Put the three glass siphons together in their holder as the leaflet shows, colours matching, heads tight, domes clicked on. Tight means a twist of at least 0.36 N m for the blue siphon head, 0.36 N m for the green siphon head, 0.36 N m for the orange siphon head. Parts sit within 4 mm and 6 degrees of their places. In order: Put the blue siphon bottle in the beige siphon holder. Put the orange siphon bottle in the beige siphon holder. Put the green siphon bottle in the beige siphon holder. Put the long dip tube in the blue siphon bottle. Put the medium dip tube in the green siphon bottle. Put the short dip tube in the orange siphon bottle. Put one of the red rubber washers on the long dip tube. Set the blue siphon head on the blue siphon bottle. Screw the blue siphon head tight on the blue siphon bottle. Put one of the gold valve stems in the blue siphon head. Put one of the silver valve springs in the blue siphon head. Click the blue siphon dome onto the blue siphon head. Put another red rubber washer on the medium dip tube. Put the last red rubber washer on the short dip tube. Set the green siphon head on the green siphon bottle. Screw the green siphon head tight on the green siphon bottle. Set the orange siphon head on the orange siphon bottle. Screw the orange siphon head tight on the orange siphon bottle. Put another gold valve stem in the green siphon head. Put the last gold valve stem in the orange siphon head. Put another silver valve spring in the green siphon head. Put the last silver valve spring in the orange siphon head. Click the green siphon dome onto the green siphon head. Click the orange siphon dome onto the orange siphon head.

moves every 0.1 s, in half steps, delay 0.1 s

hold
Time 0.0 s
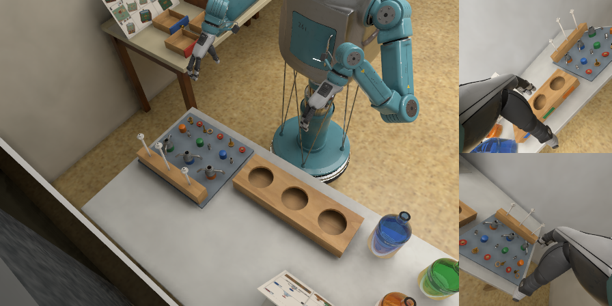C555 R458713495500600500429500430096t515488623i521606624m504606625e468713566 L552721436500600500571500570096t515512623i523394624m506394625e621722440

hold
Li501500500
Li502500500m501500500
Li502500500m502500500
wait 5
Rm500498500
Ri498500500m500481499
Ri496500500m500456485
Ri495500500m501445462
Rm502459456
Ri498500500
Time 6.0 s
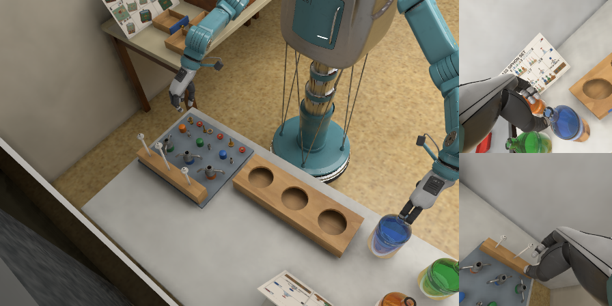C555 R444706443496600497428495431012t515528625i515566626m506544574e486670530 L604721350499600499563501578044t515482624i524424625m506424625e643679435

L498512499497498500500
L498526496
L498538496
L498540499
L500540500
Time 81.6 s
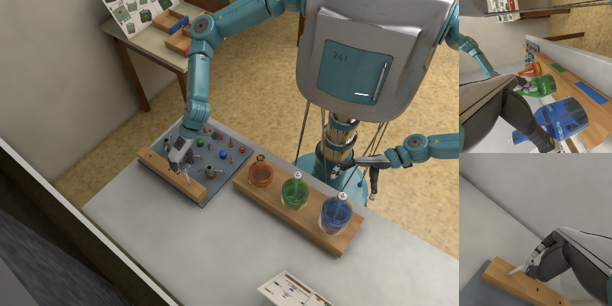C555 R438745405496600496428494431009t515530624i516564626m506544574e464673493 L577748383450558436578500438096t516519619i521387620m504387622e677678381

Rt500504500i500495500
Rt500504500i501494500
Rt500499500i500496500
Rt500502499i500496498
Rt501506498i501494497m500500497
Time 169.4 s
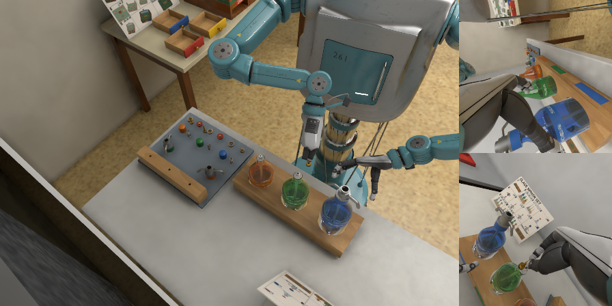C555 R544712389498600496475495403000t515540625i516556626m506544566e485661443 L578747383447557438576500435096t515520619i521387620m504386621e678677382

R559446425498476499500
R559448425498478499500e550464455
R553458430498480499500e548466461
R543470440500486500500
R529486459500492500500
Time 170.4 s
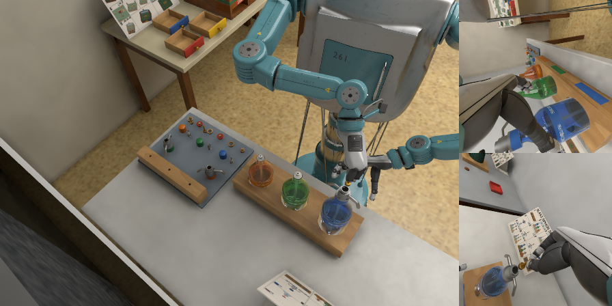C555 R563700366500600495497495400000t515540625i516556626m506544566e500654431 L578747383447557438576500435096t515520619i521387620m504386621e678677382

hold
R499512502498500503500
R500524503494500505500
R502528504494498505500
R502526504495500504500
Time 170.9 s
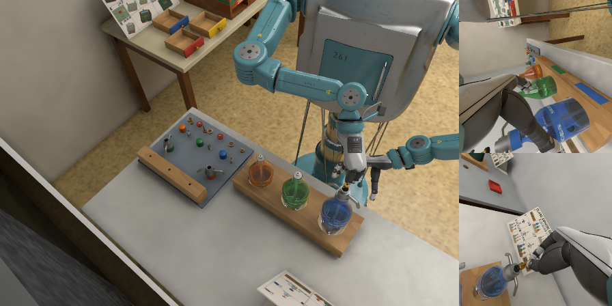C555 R563704366497600492498492400000t515540625i516556626m506544566e500656431 L578747383447557438576500435096t515520619i521387620m504386621e678677382

R500524503
R500520500
R500516500
R500514500
hold
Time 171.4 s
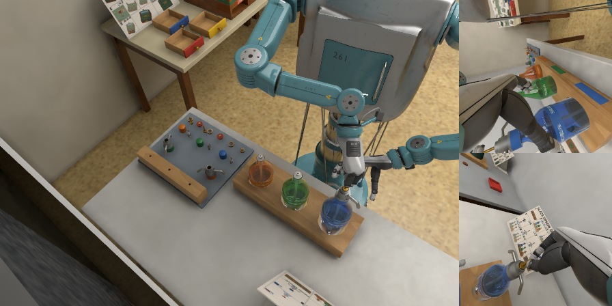C555 R563709366496599491498491400000t515540625i516556626m506544566e501659431 L578747383447557438576500435096t515520619i521387620m504386621e678677382

hold
R500500500
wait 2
R500510500
R500520500
R500524500
R500520500
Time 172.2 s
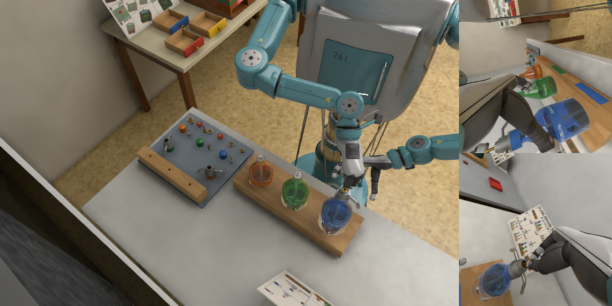C555 R563712366496600491497491400000t515540625i516556626m506544566e501662432 L578747383447557438576500435096t515520619i521387620m504386621e678677382

R500512500
hold
hold
Rt500506498i501492498
Rt500501500i501501500m500499503
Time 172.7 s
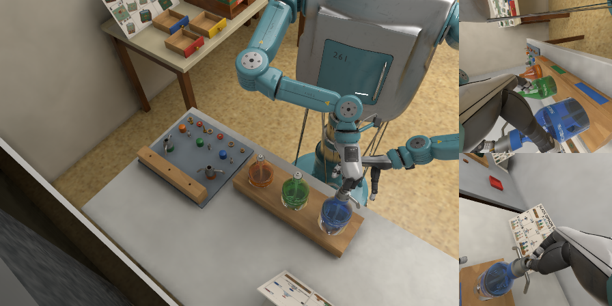C555 R563714366496600491497491400000t515540625i516556626m506544566e501663432 L578747383447557438576500435096t515520619i521387620m504386621e678677382

Rt500484503i500515503m499499520
Rt499467502i502535501m498521548
Rt501461500i505543498m498554553
Rt501470498i505533496m501556536
Rt501477496i506519496m502539511
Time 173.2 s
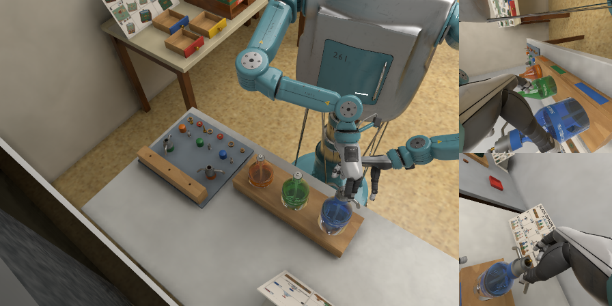C555 R563714366496599491497491400076t516502626i520599626m504586625e501662432 L578747383447557438576500435096t515520619i521387620m504386621e678677382

Rt500486496m502517500
Rm501510500
hold
hold
hold
hold
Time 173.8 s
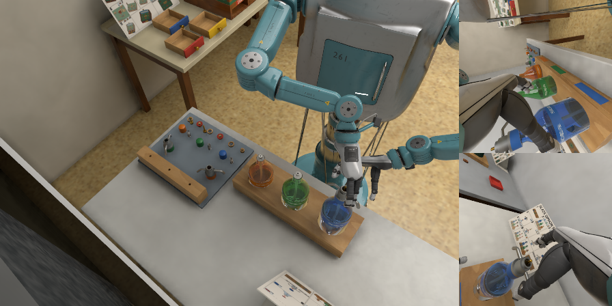C555 R563714366496599491497491400096t515488622i524603625m507606626e501662432 L578747383447557438576500435096t515520619i521387620m504386621e678677382

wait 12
R500486500
R499474502t500510502i500498500m500498500e494480498
R489480509t500516502i500493500m500492500
R474494518t500518502i500490500m500489500
R453506535500502500500t500513500m500489500
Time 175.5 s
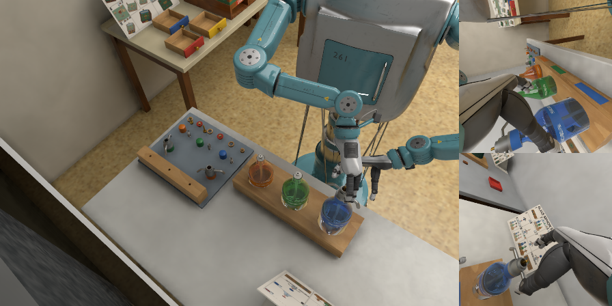C555 R560711368496599491498490400080t516502625i523595626m507599626e498660433 L578747383447557438576500435096t515520619i521387620m504386621e678677381

R432514550500506500500t500511500i500491499m500489500
R419522560501508498500t500511500i500489500m500488500e426506558
R416526565503508500500t500513500i500488500m500488500e429504564
R418526566503508500500t500511500i500488500m500488500e431506571
R418528566503510500500t500509500i500488500m500488500e434508578
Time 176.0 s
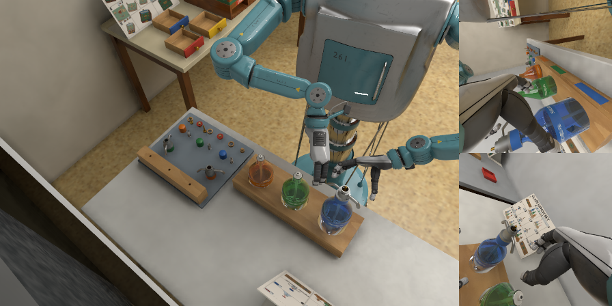C555 R540716383496600491491491401045t515520625i523579626m507581626e480662448 L578747383447557438576500435096t515520619i521387620m504386621e678677382

R416530565501510498500t500503500i500488500m500488500e440508583
R418532566501512498500t500502500i500495500m500494500e447506587
R419532567503512500500t500503500i500496500m500494500
R418534566503512500500t500506499i500497499m500497499
R419538567501510498500t500501500i500498500m500497500
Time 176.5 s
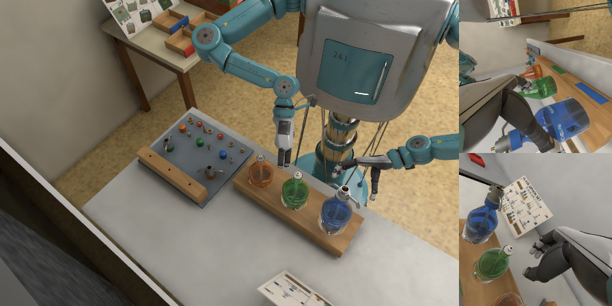C555 R518724400497600493481492402027t516526624i523568625m506568625e466664472 L578747383447557438576500435096t515520619i521387620m504386621e678677382

R420540566501510498500t500505499i500497500m500497499
R420542566502512501500t500499500i501500500m500499500e479494594
R423544565502512501500e486490588
R424548564501512498500i500501500m500501500e492490586
R424552564501510498500
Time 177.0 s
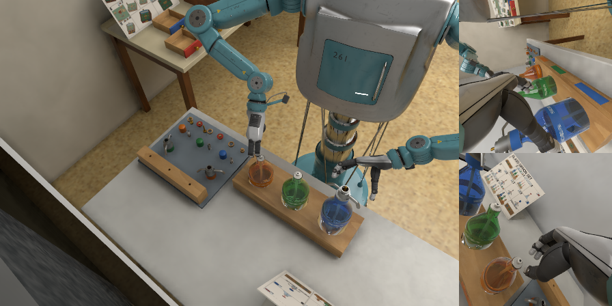C555 R496737419497600494470493405026t515527624i524567625m506567625e461663496 L578747383446557438576500435096t515520619i521387620m504386621e678677382

R427556563501510498500
R431560561501510498500
R437570556501510498500
R444576551500508500500
R455582542500506500500
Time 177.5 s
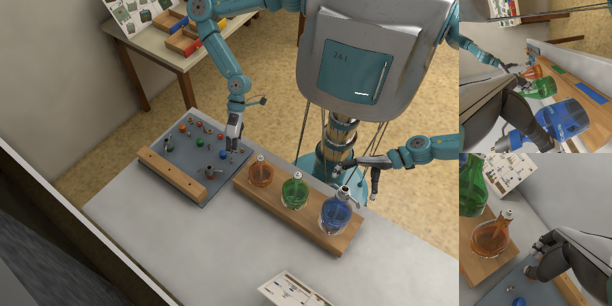C555 R479755434498600495463494407026t515526624i524567625m507567625e463663511 L578747383447557438576500435096t515520619i521387620m504386621e678677382

R468582531500506500500
R483568517e505528484
R493546507
R498522499
hold
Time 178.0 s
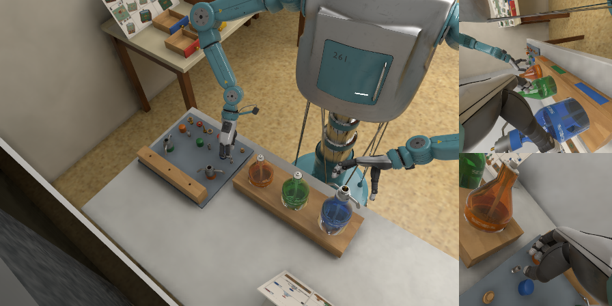C555 R475767437498600495461494408026t515526624i524567625m507567625e464669509 L578747383447557438576500435096t515520619i521387620m504386621e678677381

hold
R500500500
hold
R500510500
R502524501503502500500
R503538502
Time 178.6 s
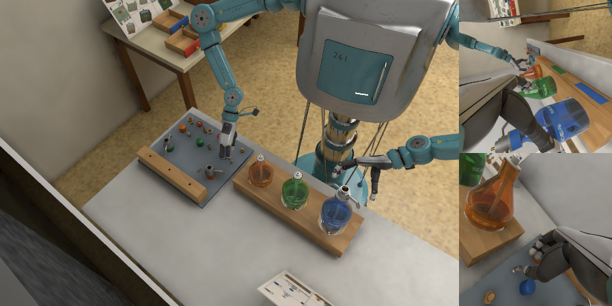C555 R476770437498600495460495408026t515526624i524567625m507567625e464671508 L578747383447557438576500435096t515520619i521387620m504386621e678677381

R502544501
R502542501
R502530501
R500518500
hold
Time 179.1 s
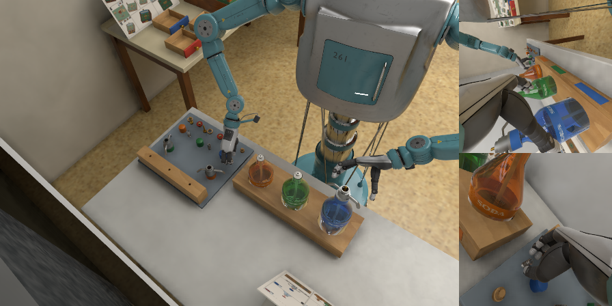C555 R476779437498600496460495409026t515526624i524567625m507567625e466677505 L578747383447557438576500435096t515520619i521387620m504386621e678677381

hold
hold
Rt500504500i500495500m500496500
hold
Rt500504500i500495500m500496500
Rt500504500i500495500m500496500
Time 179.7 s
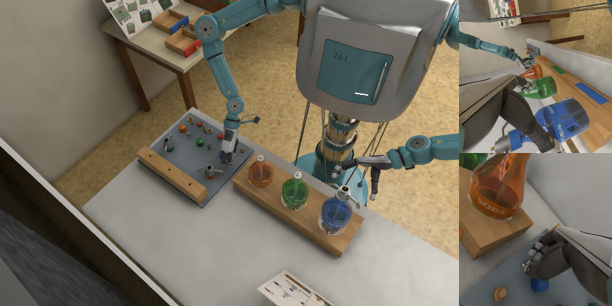C555 R476779437498600496460495409018t516530624i524562625m506564625e466677505 L578747383447557438576500435096t515520619i521387620m504386621e678677381

Ri500495500m500496500
Rt500504500i500495500m500496500
Rt499504500i500495500m500495500
Rt499504500i500495500m500495500
Rt500499500i500497500m500498500
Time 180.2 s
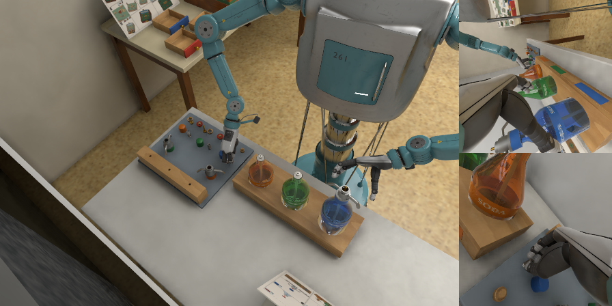C555 R476779437498600496460495409008t515534625i524555626m507557626e466677505 L578747383447557438576500435096t515520619i521387620m504386621e678677381

Rt501504499i499498499
Rt501508497i499497498m500498498
Rt501512496i499496498m500497498
hold
Ri499494498m499495498
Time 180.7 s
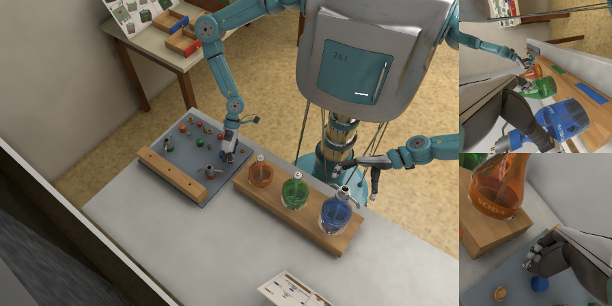C555 R476779437498600496460495409006t516536624i524556625m507558625e466677505 L578747383447557438576500435096t515520619i521387620m504386621e678677381

Rt501509498
hold
hold
R500482500
R500462500
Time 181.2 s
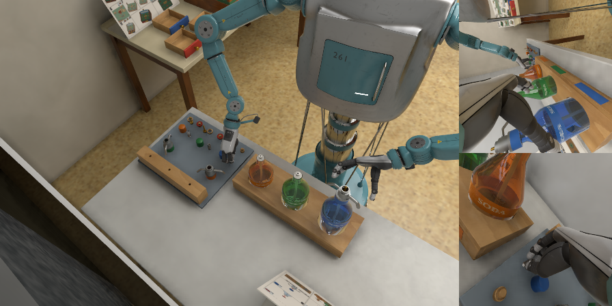C555 R476778437498600496460495409005t516536624i524555625m506557625e466676505 L578747383447557438576500435096t515520619i521387620m504386621e678677381

R501438498500498500500
R507422493
R516408485500496500500e485448517
R526402474500494500500e487450511
R536404467500492500500e490460503
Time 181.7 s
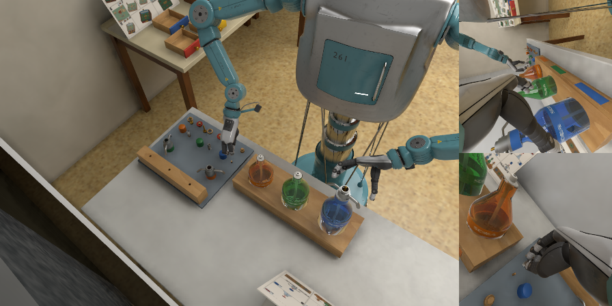C555 R479757434498600495463495407005t516536624i524555625m506557625e463665510 L578747383447557438576500435096t515520619i521387620m504386621e678677382

R545410461501492498500
R552416456501492498500
R556420449500490500500
R561426446500490500500
R565432444500490500500
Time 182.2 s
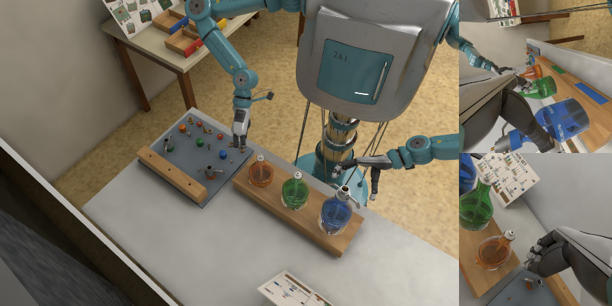C555 R493735423498600496470495405005t516536624i524555625m506557625e461660503 L578747383447557438576500435096t515520619i521387620m504386621e678677382

R568436440500490500500e496492420
R569438439500490500500e500488411
R572444438500488500500e506488406
R575448438500488500500
R576450436500490500500
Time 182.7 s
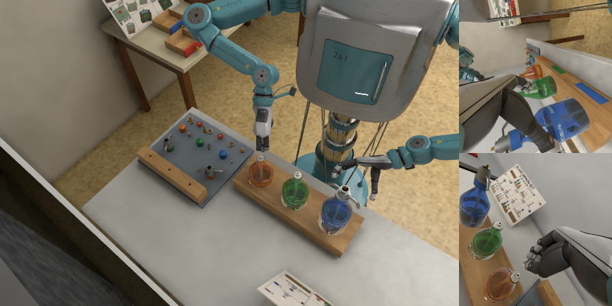C555 R512719407499600496480496402005t516536624i524555625m506557625e462658480 L578747383447557438576500435096t515520619i521387620m504386621e678677381

R576452436500490500500
R577458435500490500500e536484403
R578460433498490499500e544480406
R580462434498490499500e549482412
R580466434500490500500e557486415
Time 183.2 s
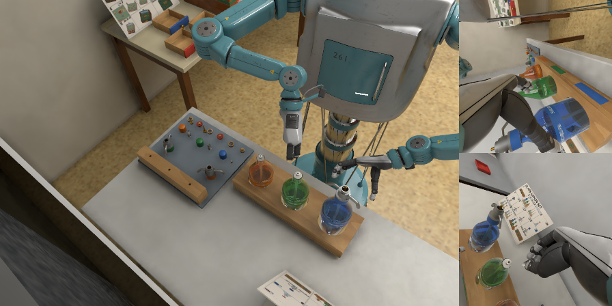C555 R535707388499600496490496401005t516536624i524555625m506557625e473654455 L578747383447557438576500435096t515520619i521387620m504386621e678677381

R581470433500490500500e563486420
R584472432498492499500e566486426
R584474432498492499500
R581480435500494500500
R571484443498496499500
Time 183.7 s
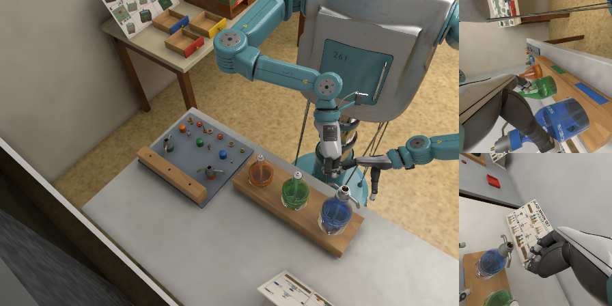C555 R556701371499600497496496400005t516536624i524555625m506557625e491651436 L578747383447557438576500435096t515520619i521387620m504386621e678677382

R558492453498496499500
R535500471t500510496
R518508486
hold
R501504498
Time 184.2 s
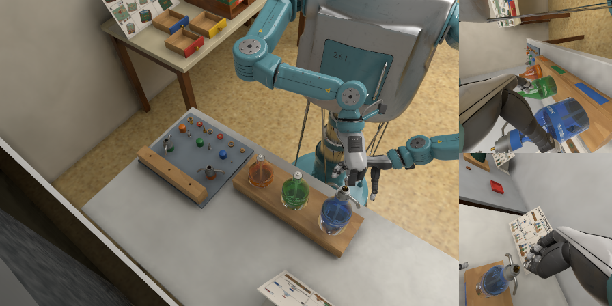C555 R563701366500600496498496400005t515536624i524555625m506557625e500652430 L578747383447557438576500435096t515520619i521387620m504386621e678677382

hold
hold
hold
R502512501
R500522503
R500526503e499506502
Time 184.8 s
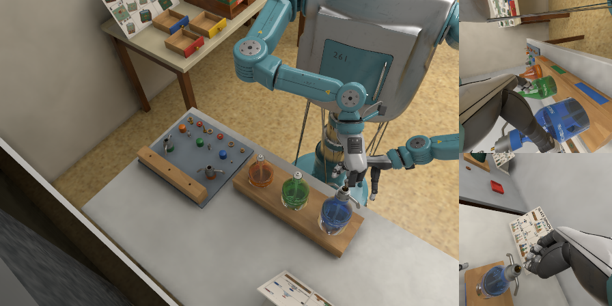C555 R563704366500600496498496400005t515536624i524555625m506557625e500653431 L578747383447557438576500435096t515520619i521387620m504386621e678677382

R499522502
R500518500
R500514500
R500508500
R500504500
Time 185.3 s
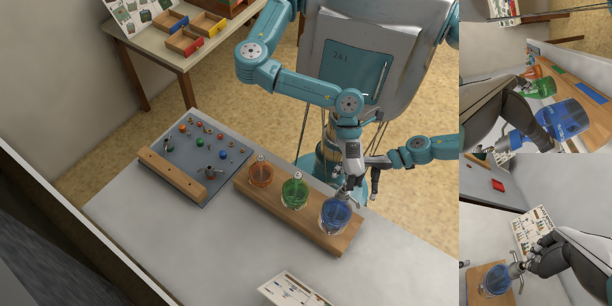C555 R563708366500600496498496400005t515536624i524555625m506557625e501655431 L578747383447557438576500435096t515520619i521387620m504386621e678677382

hold
Rt501509498
hold
R500504500
R500514500
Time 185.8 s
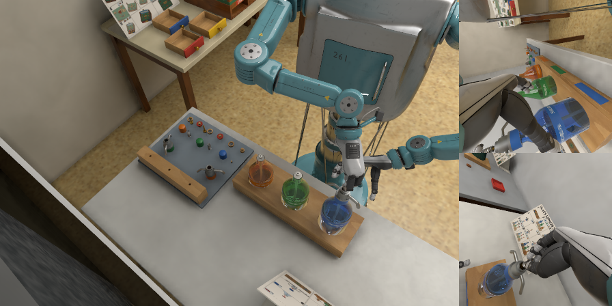C555 R563708366500600496498496400005t515536624i524555625m506557625e501655431 L578747383447557438576500435096t515520619i521387620m504386621e678677382

R500522500
R500522500
R500520500
R500520500
R500514500
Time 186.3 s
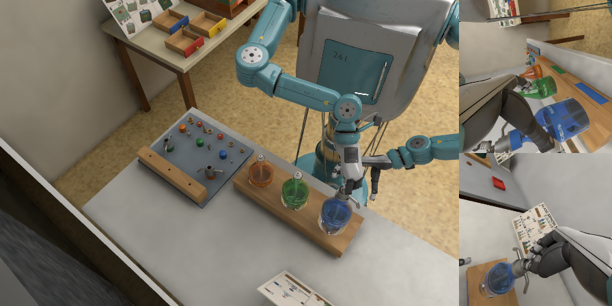C555 R563714366500600496498496400005t515536624i524555625m506557625e501658431 L578747383447557438576500435096t515520619i521387620m504386621e678677382

R500506500
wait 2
Rt501505498i499497499m500498499
Rt500501500i500499500m500499500
Rt500499500i500501500m500501500
Rt500498500i500502500m500502500
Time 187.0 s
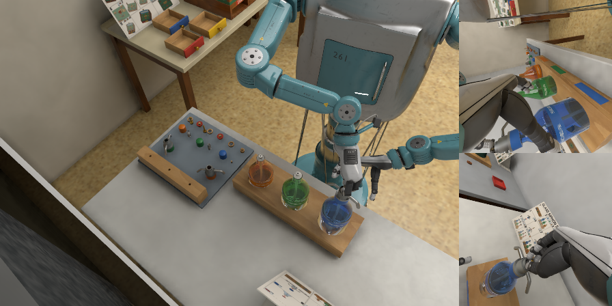C555 R563715366500600496498496400007t515535624i524555626m506558625e501659431 L578747383447557438576500435096t515520619i521387620m504386621e678677382

Rt500498500i500503500m500503500
Rt500498500i500503500m500503500
Rt500495500i500508500m500506500
hold
hold
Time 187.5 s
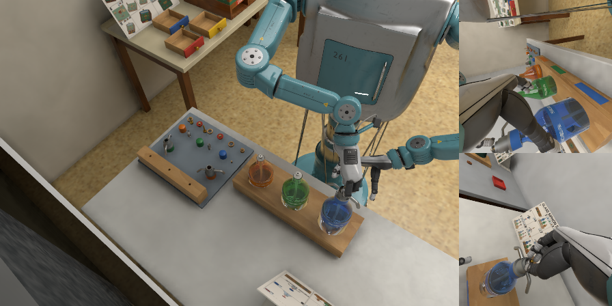C555 R563715366500600496498496400019t515530624i524563625m506564625e501659431 L578747383447557438576500435096t515520619i521387620m504386621e678677382

hold
hold
hold
R500484500t500498500i500503500m501502500
R499470502t500492500i500508500m501508500
R487466511t500487500i500513500m500513500
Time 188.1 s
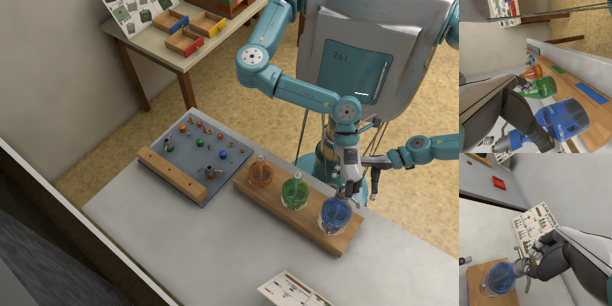C555 R563712366500600496498496400024t515528624i524566625m506566625e501657431 L578747383447557438576500435096t515520619i521387620m504386621e678677382

R472472524500502500500
R450484542500506500500e450486528
R432498560502508501500e434490544
R421510569502510501500e427500556
R420518570503510500500e430506563
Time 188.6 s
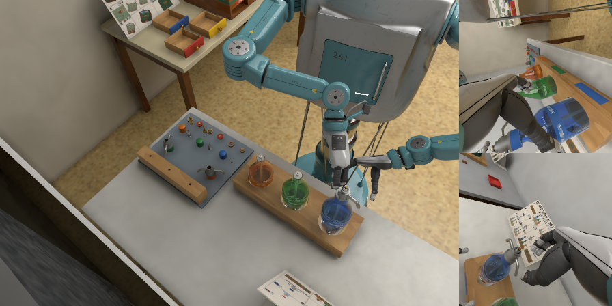C555 R549708378500600496492496400048t515515624i524578625m506579625e487655440 L578747383446557438576500435096t515520619i521387620m504386621e678677382

R420526570503512500500e432510570
R420530570502512501500e436512575
R420532570500512500500e443512579
R421534569502514501500
R422534567503514500500
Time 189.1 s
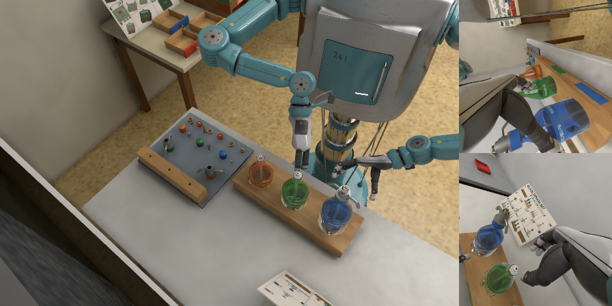C555 R528716396499600496481496402048t515515624i524578625m506579625e470658460 L578747383447557438576500435096t515520619i521387620m504386621e678677381

R422538567503514500500
R420540566502514501500e466506594
R423542565502514501500e474504594
R423544565500514500500e480500596
R423546565500514500500
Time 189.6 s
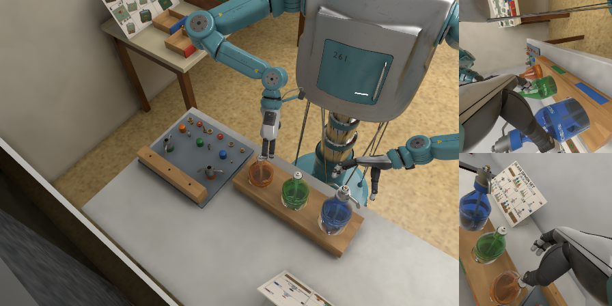C555 R509725412499600497470497405048t515515624i524578625m506579625e462660485 L578747383447557438576500435096t515520619i521387620m504386621e678677382

R423548563502514501500
R424550561503514500500
R425552562501514498500
R427554561500512500500
R427558561502510501500
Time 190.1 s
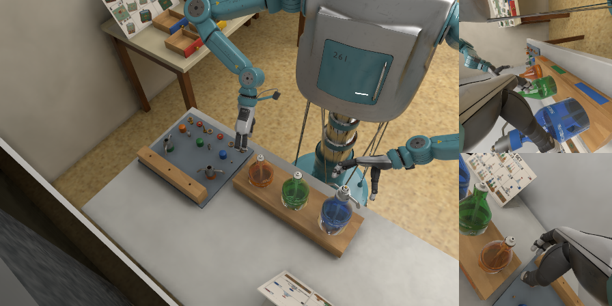C555 R487740429499600498458498409048t515515624i524578625m506579625e461660508 L578747383446557438576500435096t515520619i521387620m504386621e678677382

R429560557500510500500
R431566554500510500500
R436570550500510500500
R447576543500508500500e503514500
R458576534500506500500
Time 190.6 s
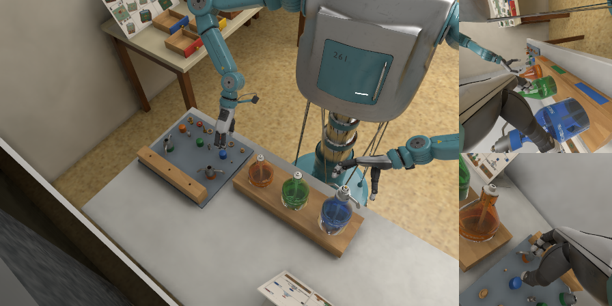C555 R471756442499600498451498413048t515515624i524578625m506579625e463661516 L578747383447557438576500435096t515520619i521387620m504386621e678677382

R474562518500504500500
R490544507
R499522502
hold
hold
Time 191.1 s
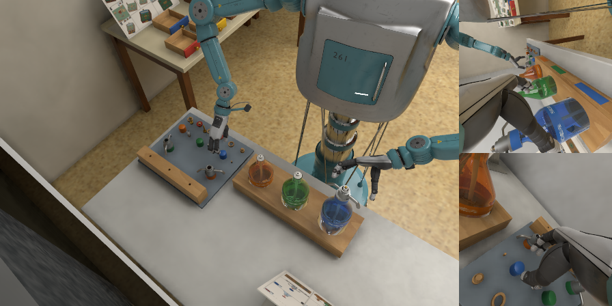C555 R467768446499600498449498414048t515515624i524578625m506579625e463665513 L578747383447557438576500435096t515520619i521387620m504386621e678677381

hold
hold
R500514500
R500528500
R501540498
R500544500502502501500
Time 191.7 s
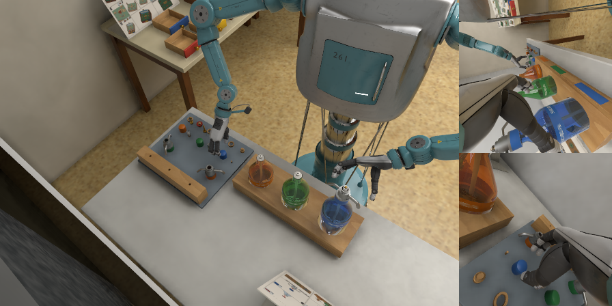C555 R467773445499600498449498414048t515515624i524578625m506579625e464669511 L578747383447557438576500435096t515520619i521387620m504386621e678677381

R502544501
R500538500
R500528500
R500518500
R500508500
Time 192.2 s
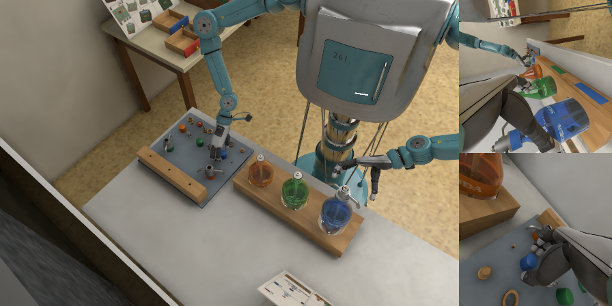C555 R467782445499600499448498415048t515515624i524578625m506579625e466675507 L578747383447557438576500435096t515520619i521387620m504386621e678677381

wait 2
Rt500504500i499497500m500497500
Rt500506500i499495500m500495500
Ri500495500
Rt500505500i500495500m500495500
Rt500504500i500495500m500495500
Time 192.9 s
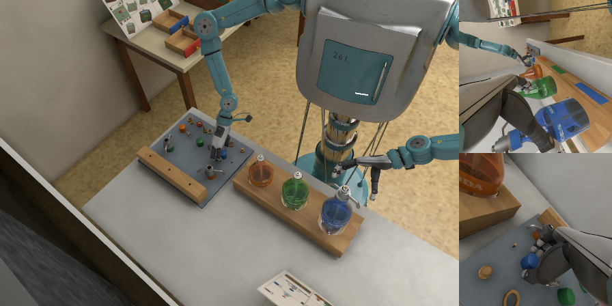C555 R467782446499600499448498415039t515520624i524573625m506574625e466675507 L578747383447557438576500435096t515520619i521387620m504386621e678677381

Rt500504500i500495500m500495500
Rt500504500i500495500m500495500
Rt500504500i500495500m500495500
Rt500504500i500494500m500495500
Rt500499500i500499500m500495500
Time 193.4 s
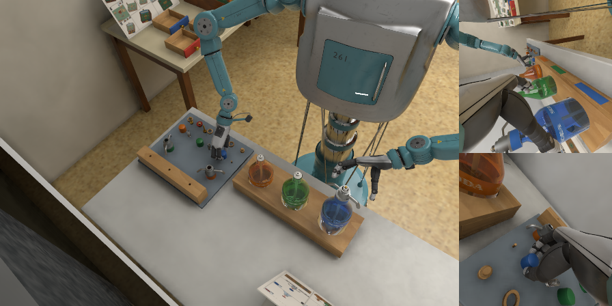C555 R467782446499600499448498415026t515525625i524566626m506566625e466675507 L578747383447557438576500435096t515520619i521387620m504386621e678677381

Rt501505499i500498499m500499499
Rt501512497i499496498m500498498
Rt501516496i499494498m500496498
Rt501512498m500496499
Rt501511498m500495499
